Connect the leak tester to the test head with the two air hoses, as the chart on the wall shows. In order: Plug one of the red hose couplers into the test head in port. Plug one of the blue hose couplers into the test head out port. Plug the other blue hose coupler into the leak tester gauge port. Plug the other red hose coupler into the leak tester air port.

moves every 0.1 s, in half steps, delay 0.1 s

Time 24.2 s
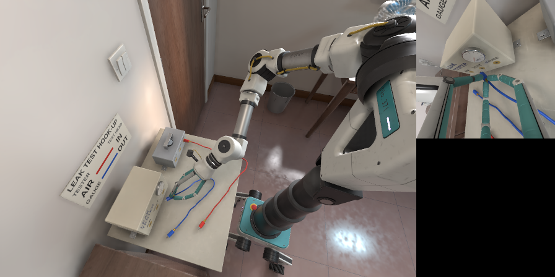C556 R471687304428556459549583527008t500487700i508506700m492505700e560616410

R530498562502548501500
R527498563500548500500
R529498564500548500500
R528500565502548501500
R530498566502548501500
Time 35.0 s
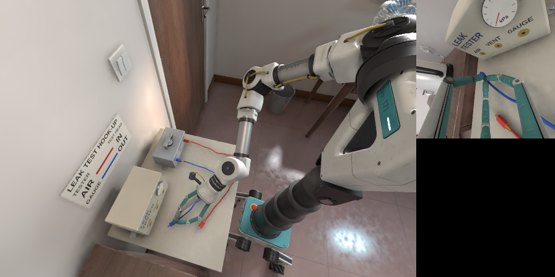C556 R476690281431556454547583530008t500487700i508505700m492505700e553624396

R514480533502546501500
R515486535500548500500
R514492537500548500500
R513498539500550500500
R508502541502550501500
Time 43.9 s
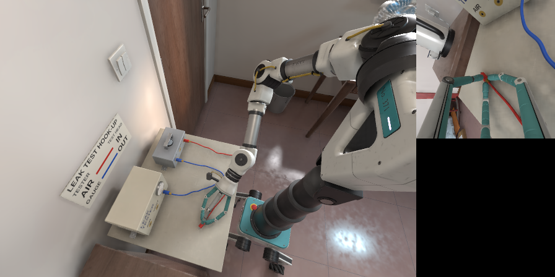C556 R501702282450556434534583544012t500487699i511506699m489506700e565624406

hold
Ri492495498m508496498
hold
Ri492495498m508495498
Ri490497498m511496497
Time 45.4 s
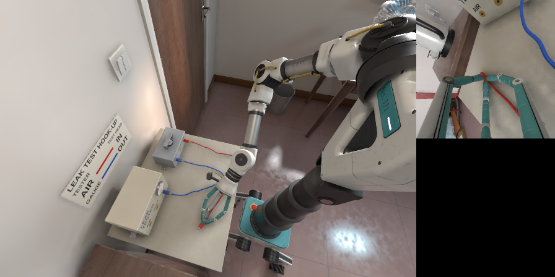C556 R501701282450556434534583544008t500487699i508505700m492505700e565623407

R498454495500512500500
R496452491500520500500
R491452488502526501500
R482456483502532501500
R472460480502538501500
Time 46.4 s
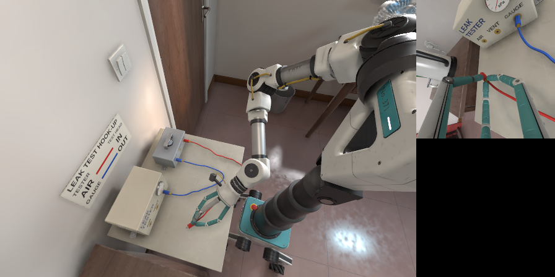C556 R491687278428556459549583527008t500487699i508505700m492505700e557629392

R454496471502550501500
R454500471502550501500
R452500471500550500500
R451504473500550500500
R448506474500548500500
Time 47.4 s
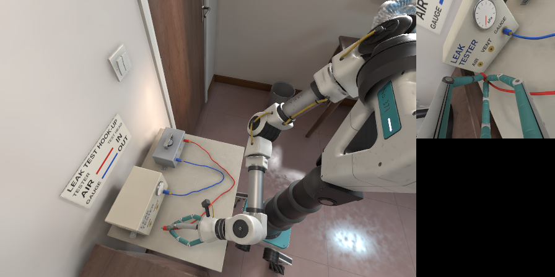C556 R470689273418556509556583494008t500487699i508505700m492506700e556641352

R465522501500520500500
R477516501
R488508500
R496502500
hold
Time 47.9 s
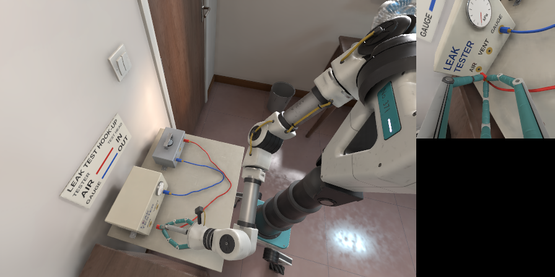C556 R464693273420556520554583486008t500487699i508505700m492506700e555640342

hold
hold
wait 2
R492500502
R485502508
R479500509
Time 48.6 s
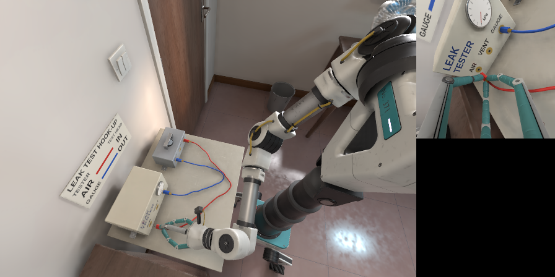C556 R463693274420556520554583486008t500487699i508505700m492506700e555640342

R477498508
R474496506
R469492506
R463486509
R457480516
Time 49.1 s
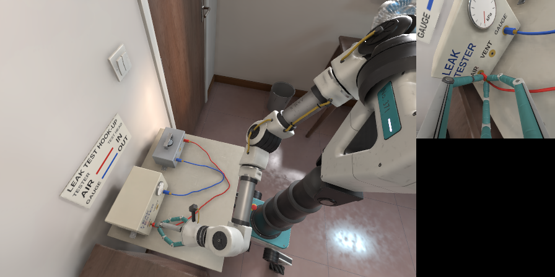C556 R458693275420556520555583486011t500487699i508508700m493509700e553639342

R462482516
hold
hold
hold
hold
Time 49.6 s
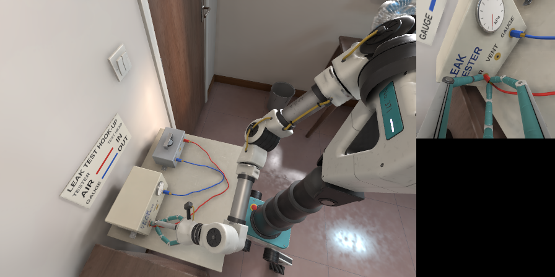C556 R456691276421557520556582486019t500487699i508515700m492516700e551638343

R492504502i490493497m510493497
R504510497
R511512492e502502492
R516510491
R515506490i490497497m510497497
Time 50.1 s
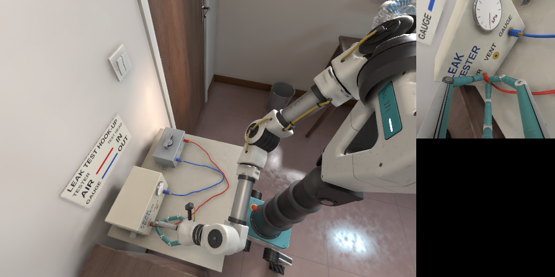C556 R456692276420557520555582486015t500487699i508511700m492512700e552638342

hold
hold
Ri490499497m509499497
hold
hold
R510488494t500495500i508500499m492498499
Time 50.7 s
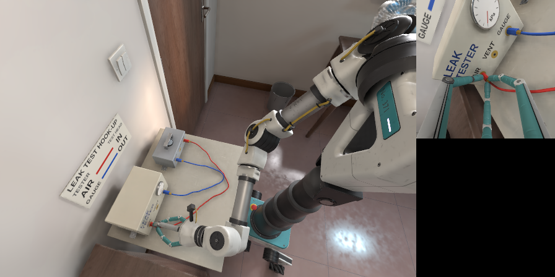C556 R457693275420556521554583486012t500487699i509509700m492510700e552638342

R515474492t500490501i514503499m485501499
R523460492500498500500t500488500i518506499m481504499
R527450492500496500500i509505500m491505500
R539440491500490500500i501502500m499503500
R549432490500486500500
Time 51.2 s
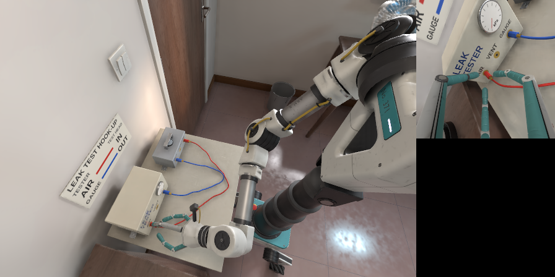C556 R461687274419556519555583487042t500474699i525514699m475513699e552639343

R559420489502478501500
R561410488502474501500
R559406489502472501500
R553408490500474500500
R543422492500480500500
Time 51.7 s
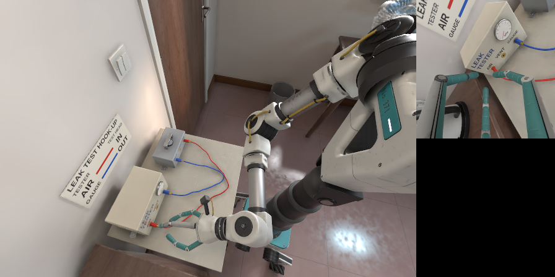C556 R472670271417556506556583496040t500474699i523513699m477514699e553639353

R534436491500486500500
R522458494
R512476495502496501500
hold
hold
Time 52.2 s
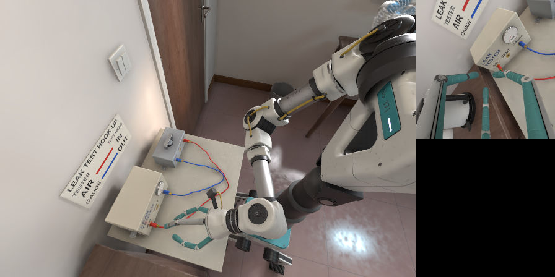C556 R477660270417556499556583501040t500474699i523513699m477514699e552638357

hold
hold
hold
hold
hold
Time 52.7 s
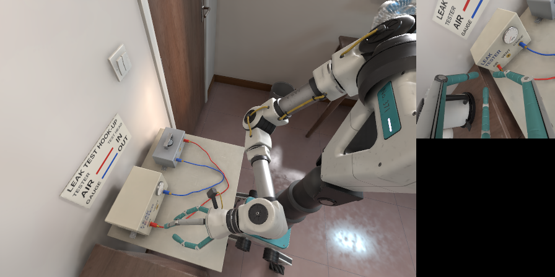C556 R477660270417556499556583501040t500474699i523513699m477514699e552638357

hold
hold
hold
hold
hold
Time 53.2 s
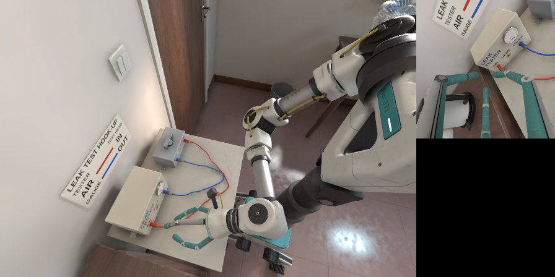C556 R477660270417556499556583501040t500474699i523513699m477514699e552638357

done
